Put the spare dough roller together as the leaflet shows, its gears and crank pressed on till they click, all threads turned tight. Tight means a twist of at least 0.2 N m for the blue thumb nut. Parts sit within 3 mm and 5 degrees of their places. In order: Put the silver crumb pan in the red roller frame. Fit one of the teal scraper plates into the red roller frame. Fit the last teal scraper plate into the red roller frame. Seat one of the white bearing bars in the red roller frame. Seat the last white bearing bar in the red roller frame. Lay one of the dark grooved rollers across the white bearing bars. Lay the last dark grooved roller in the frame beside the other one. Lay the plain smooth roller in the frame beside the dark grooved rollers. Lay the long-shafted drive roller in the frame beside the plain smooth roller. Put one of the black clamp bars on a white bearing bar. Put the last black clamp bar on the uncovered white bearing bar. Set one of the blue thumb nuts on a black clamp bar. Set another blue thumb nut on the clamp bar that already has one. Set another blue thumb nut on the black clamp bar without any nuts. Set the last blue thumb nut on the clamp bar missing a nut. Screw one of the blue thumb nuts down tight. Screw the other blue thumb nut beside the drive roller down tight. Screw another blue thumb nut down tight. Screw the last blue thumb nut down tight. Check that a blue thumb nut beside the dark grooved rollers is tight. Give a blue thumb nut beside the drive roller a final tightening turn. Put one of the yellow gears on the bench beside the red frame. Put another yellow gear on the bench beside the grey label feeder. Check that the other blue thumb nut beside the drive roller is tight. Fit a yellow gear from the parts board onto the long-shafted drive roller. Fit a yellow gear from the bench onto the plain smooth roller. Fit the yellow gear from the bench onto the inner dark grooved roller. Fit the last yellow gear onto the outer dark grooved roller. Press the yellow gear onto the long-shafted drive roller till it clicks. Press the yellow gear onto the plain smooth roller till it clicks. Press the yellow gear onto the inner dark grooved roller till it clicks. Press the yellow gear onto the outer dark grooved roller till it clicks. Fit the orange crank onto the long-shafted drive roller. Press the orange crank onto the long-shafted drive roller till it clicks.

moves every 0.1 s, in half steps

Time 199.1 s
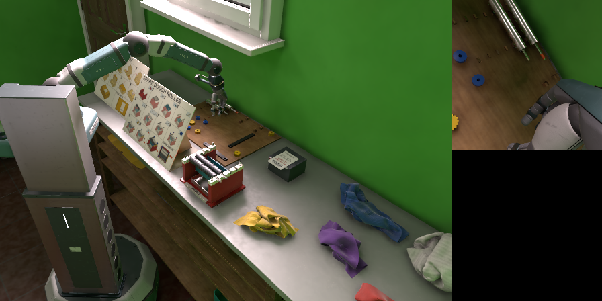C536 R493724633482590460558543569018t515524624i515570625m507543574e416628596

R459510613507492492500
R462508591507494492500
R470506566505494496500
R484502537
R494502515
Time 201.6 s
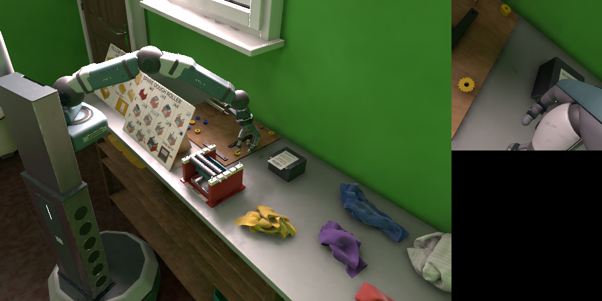C536 R523726561469592477588537529018t515524624i515570625m507543574e435630562

hold
R500500500500500500500
hold
hold
hold
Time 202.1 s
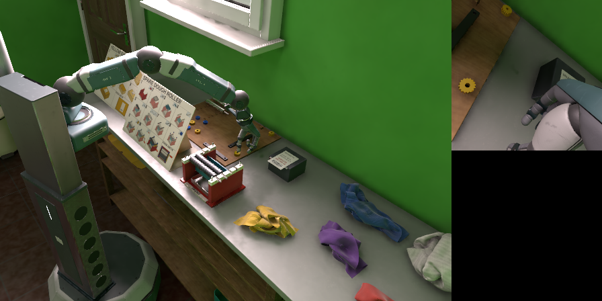C536 R523726561469592477588537530018t515524624i515570625m507543574e435630562

R500500504t500499500i500501500
R505502530502498498500
R507506562502496496500
R508508596503494492500
R508510618503492490500
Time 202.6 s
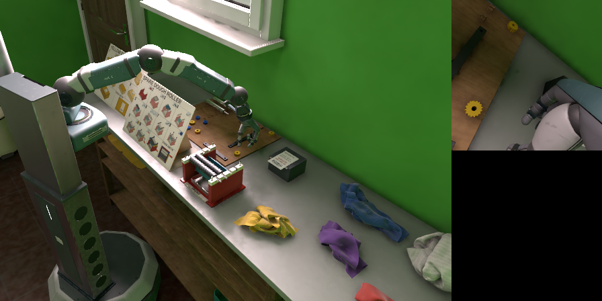C536 R524727572473594478588534532020t515523624i515571625m507543574e435630567

R505512630505490490500
R499512633505490492500
R494512635507492491500
R489510633507492491500
R483512634507490491500
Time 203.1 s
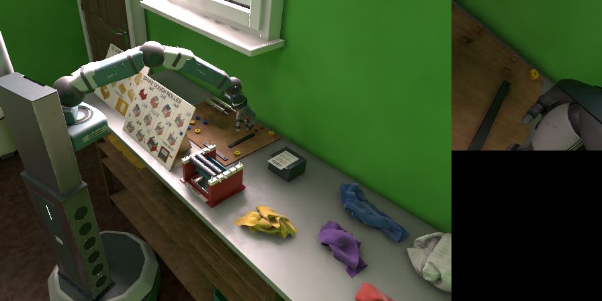C536 R524731609483597481588524542020t515523624i515571625m507543574e434633582

R477512632507490491500
R473512633509490491500
R469510629509492491500
R463510628509492493500
R457512628509490493500
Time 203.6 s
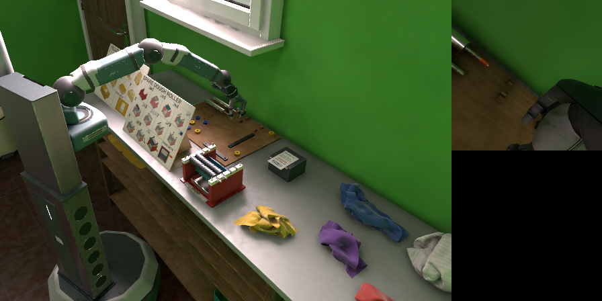C536 R517734642491599488585514551020t515523624i515571625m507543574e430635596

R453512627511490493500
R448512625511490493500
R444510621512490495500
R440510620512490495500
R438510616512490497500
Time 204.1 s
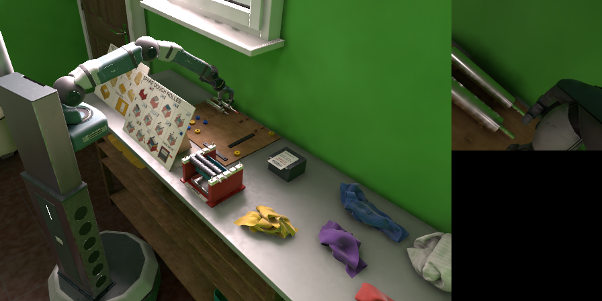C536 R505736671496600495581506559020t515523624i515571625m507543574e423638610

R435512608512492497500
R443510587510492497500
R457506564508494497500
R477502536
hold
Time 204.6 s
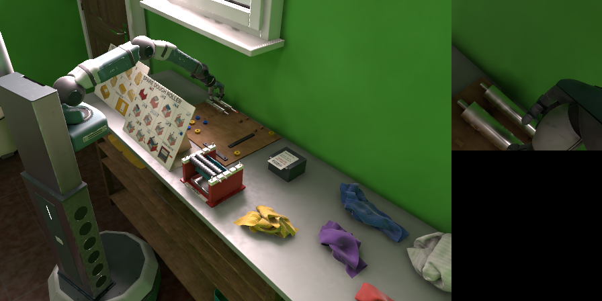C536 R493738691498600502577500563020t515523624i515571625m507543574e418640618

hold
R498500500
R498502500
R498518500
R498536500500500502500
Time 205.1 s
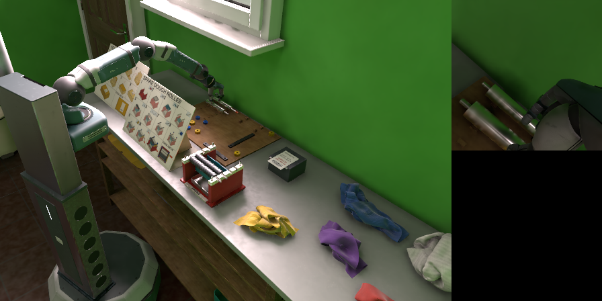C536 R493741691498600503577500563020t515523624i515571625m507543574e418641618

R498544500
R500538500
R500522500500500500500
R500510500
hold
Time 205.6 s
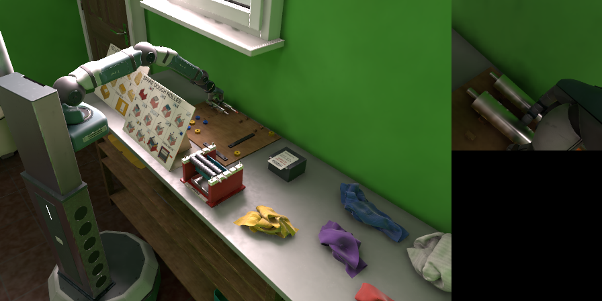C536 R493747691497600502578501563020t515523624i515571625m507543574e418647619

hold
Rt500505500i500496500
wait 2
Rt500504500i500496500
Rt500501500
Ri499500500
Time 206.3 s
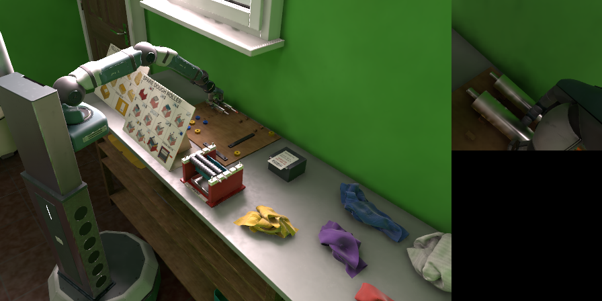C536 R493747691498600502578500563013t515527624i515567625m507543574e418647619

Rt500504499i500496499m500500499
Rt500509498i501492498m500500497
R500494500t501512497i502489497
R500472500t501511497m500500497
R502444498t501512497i502489497m500500497
R505414488500502500500t501511497i501489497m500500497
R512394471500504500500m500500497
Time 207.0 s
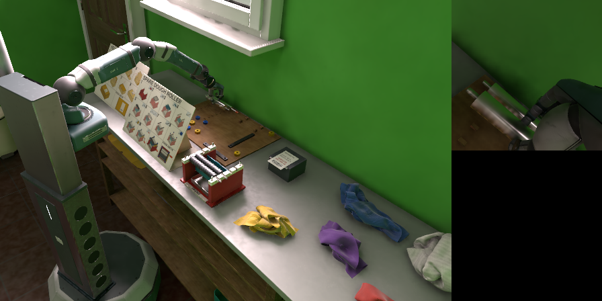C536 R493738690498600502578500563011t515529624i516566625m507544569e417640618

R521400440498508500500m500500497
R528420409496510500500
R533442389496512502500m500500497
R532456379494514503500
R527468373494516503500
